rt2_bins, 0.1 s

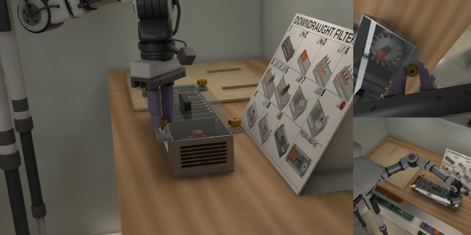R 495 -558 916, 0 0 -100, -71 -70 0, 25. Base. Camera 393 -1544 1232, 12 94 -30, 99 -15 -6

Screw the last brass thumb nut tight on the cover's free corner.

0 128 128 126 128 128 128 254 128 128 128
